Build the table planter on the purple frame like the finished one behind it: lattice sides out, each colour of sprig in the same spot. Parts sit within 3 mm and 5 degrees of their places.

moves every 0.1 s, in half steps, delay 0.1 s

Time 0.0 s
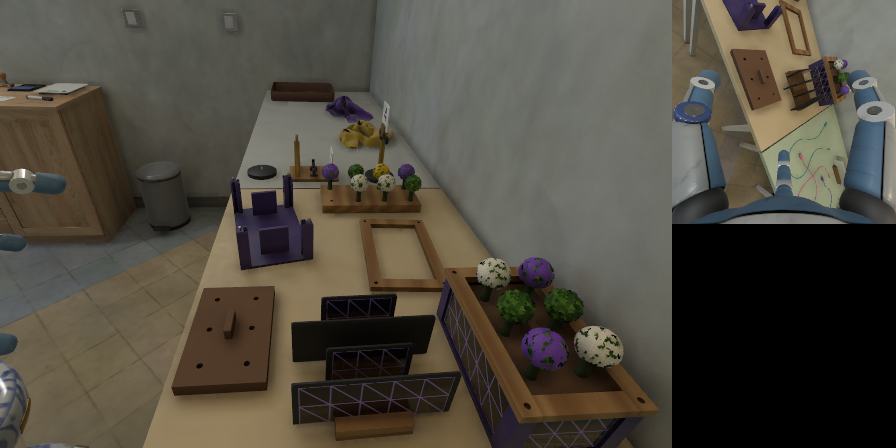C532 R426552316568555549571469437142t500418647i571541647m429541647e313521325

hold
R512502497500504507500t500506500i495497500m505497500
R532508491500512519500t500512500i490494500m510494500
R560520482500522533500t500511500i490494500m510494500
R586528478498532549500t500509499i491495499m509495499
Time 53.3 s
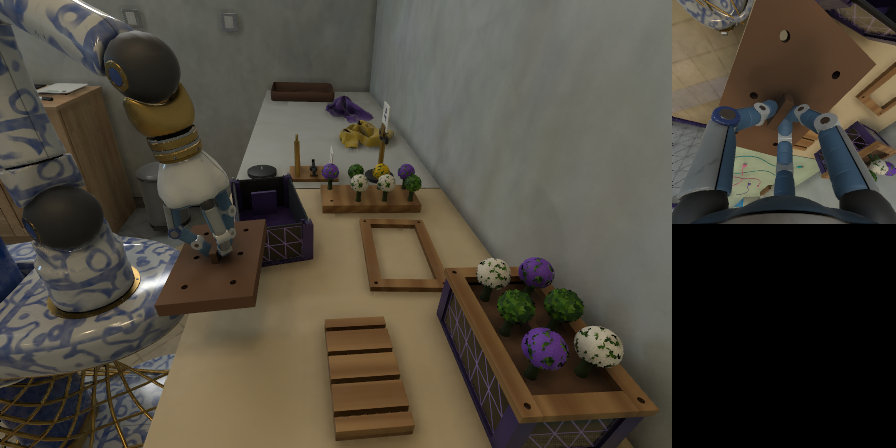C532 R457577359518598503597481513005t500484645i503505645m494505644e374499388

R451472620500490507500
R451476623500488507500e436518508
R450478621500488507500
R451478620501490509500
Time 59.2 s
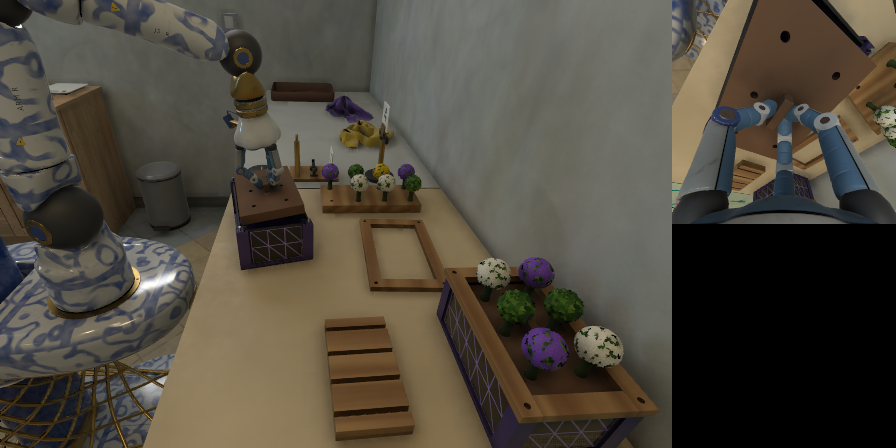C532 R465581421511599510594487532004t500483646i503505645m494505644e385498386

hold
hold
hold
R500500500
R500504500
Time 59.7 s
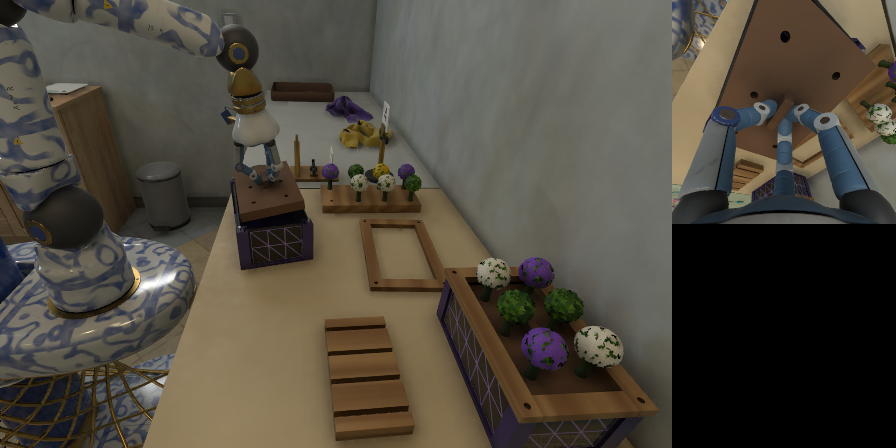C532 R465580421511599512593485533004t500483646i503505645m494505644e383498386

R499508498
R499510498
R499510498
R501510497
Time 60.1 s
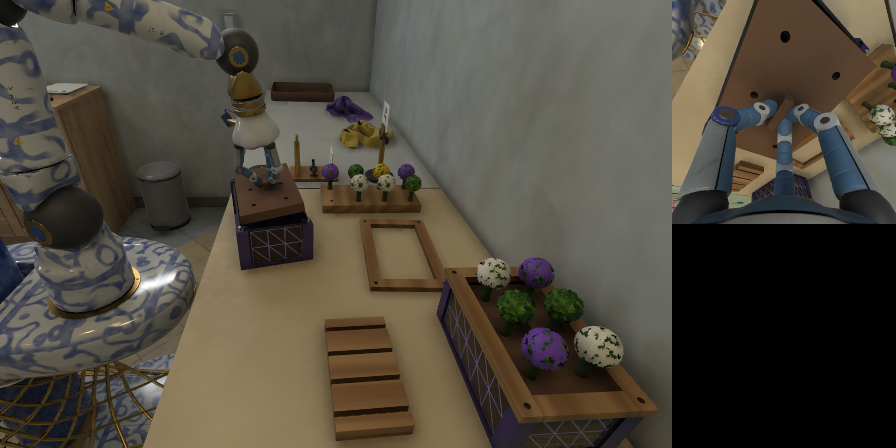C532 R465582421511599512593485533004t500483646i503505645m494505644e384498386

R498508494498502501500
R498508497497502502500
R500510500497500502500
R501510502497500502500
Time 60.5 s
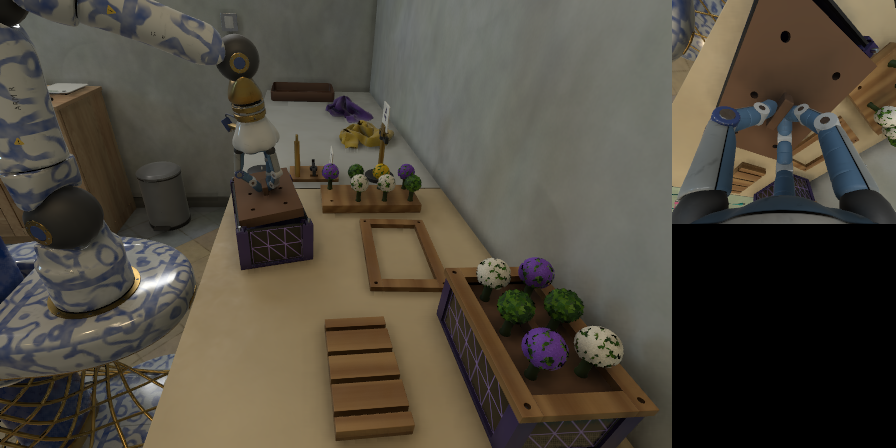C532 R464583420511599510594486532004t500483646i503505645m494505644e385498386

R501510502495500503500
R501510502
R503510501497500502500
R501510502498500504500
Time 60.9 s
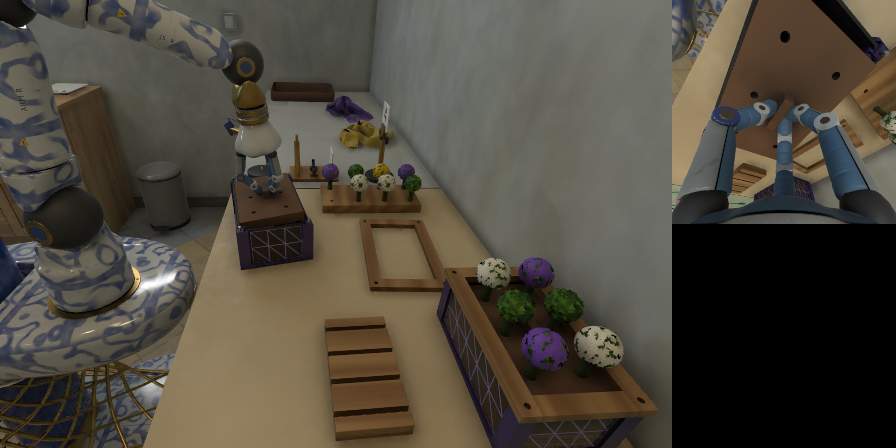C532 R465586421509599508594489533004t500483646i503505645m494505644e388498385

R502510503498500504500
R502510503497500502500
R501510502497500502500
R501510502
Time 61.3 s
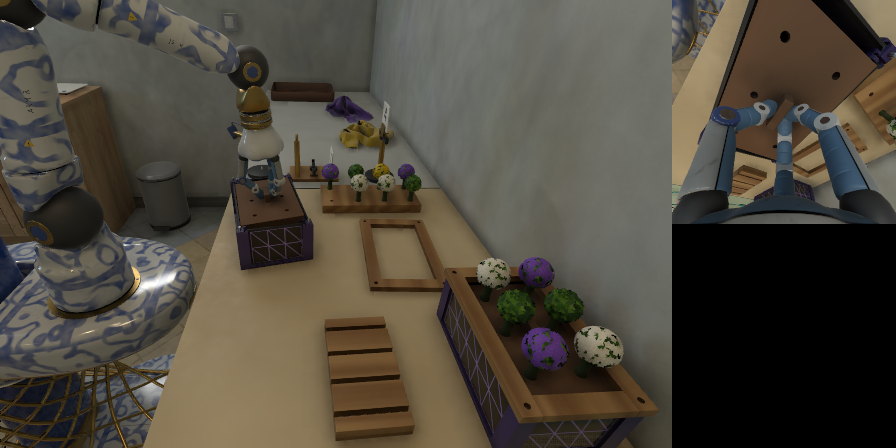C532 R465588421507600505594492533004t500483646i503505645m494505644e392499385

hold
hold
R500504500499500506500
R502504499499500510500
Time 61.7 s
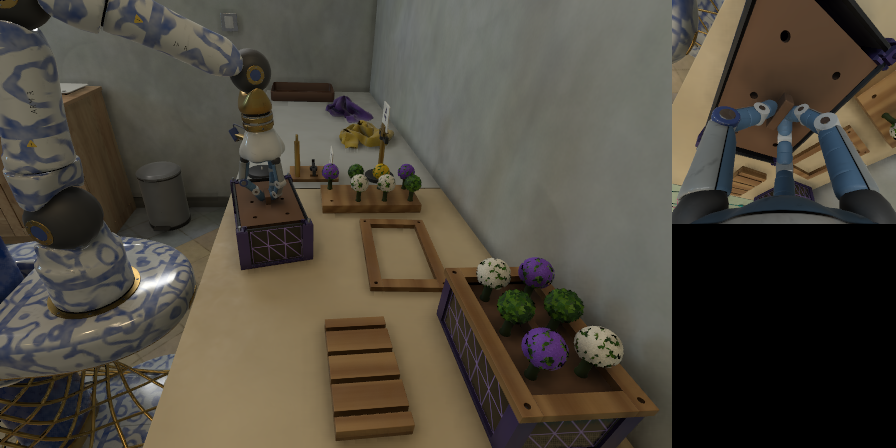C532 R465589421505600504594493533004t500483646i503505645m494505644e394499384

R504504500
hold
R502504499501500502500
hold
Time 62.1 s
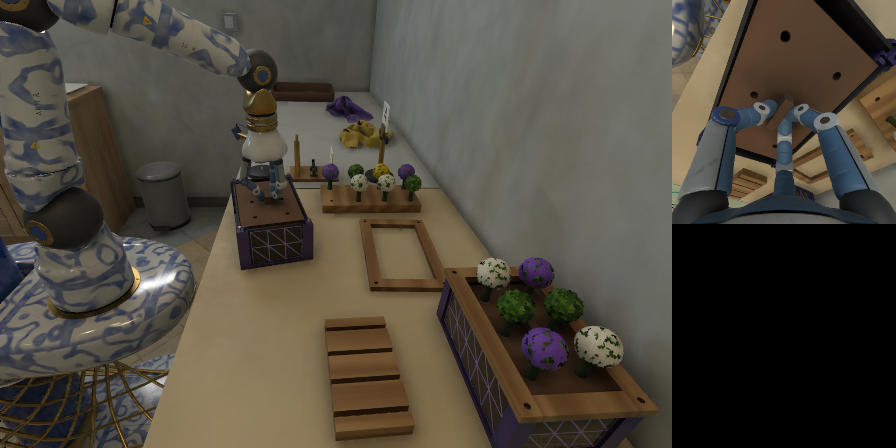C532 R465589421501600504594497533004t500483646i503505645m494505644e396499384

R502504499500500500500
hold
Rt500522488i477484479m523486481
R502502499t500508497i491494494m509495495
Rt500499500i501500500m500500501
Rt500499500i501500500m499500500
R500500500t500499499i501500499m499500499
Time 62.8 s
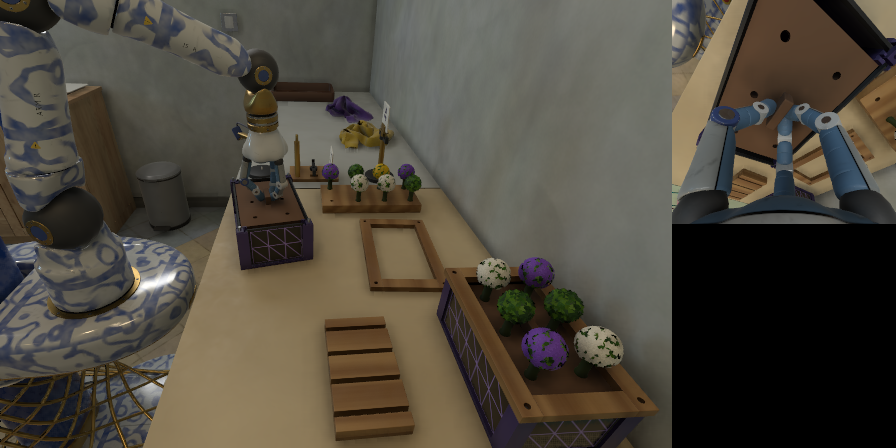C532 R466589421501600505594498533008t500481646i505506646m493506645e397499384

R500494500t500498499i501500499m498501499
R500484500t500495500i506503500m494503500
R500466500t500487500i518509500m487507501
R500452500t500483501i523511500m482509502
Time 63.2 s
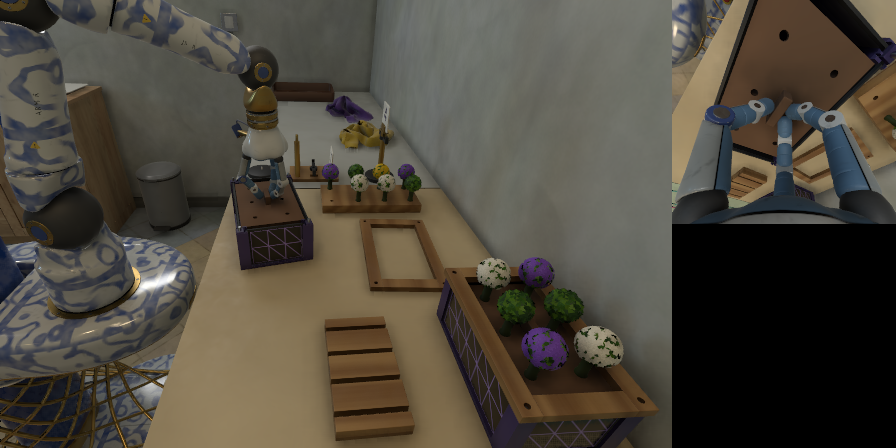C532 R466586421501600505594498533021t500475646i511509646m487509645e395499384

R500454500t500482501i522511501m480511502
R500462500t500483500i519510501m480511501
R500478500t500488500i513507501m485508501
R500492500t500494500i508504500m491505500
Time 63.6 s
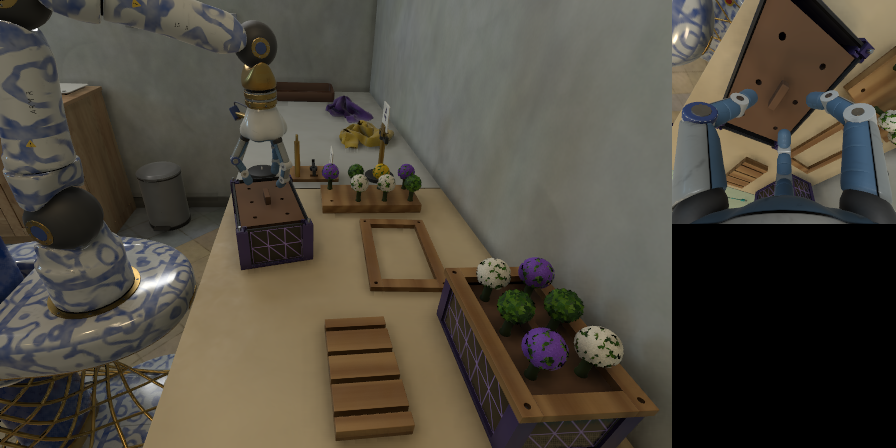C532 R466578421501600505594498533065t500455647i534520647m467519647e393499385

Rt500501500
hold
hold
R500494500e502494499
R500482500e500482500
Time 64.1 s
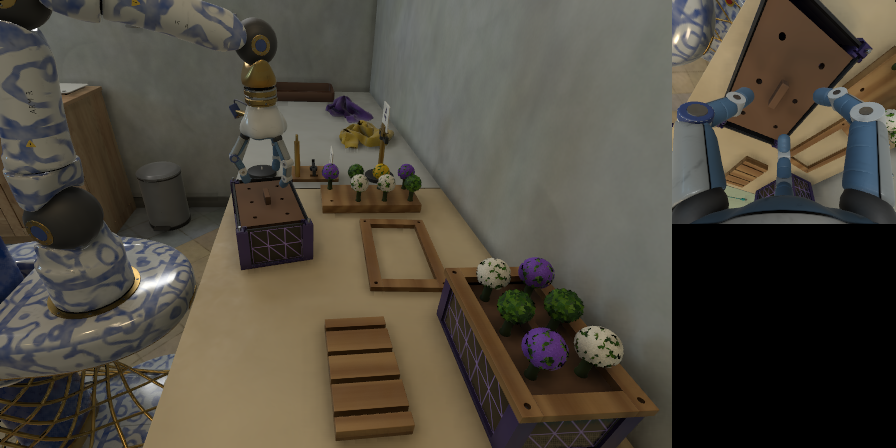C532 R466578421501600505594498533075t500454647i539523647m461523647e393498385

R502470499e500470500
R500460500e500462500
R500452500e500458500
R500450500e498458501
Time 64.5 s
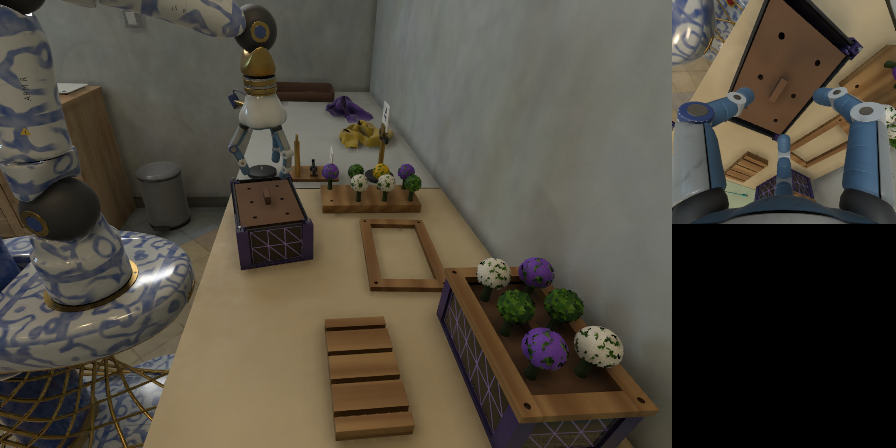C532 R466572421501600505594498533075t500454647i539523647m461523647e393493385

R500454500e500458500
R500456500e500458500
R499456498e500458500
R500460500e500458500
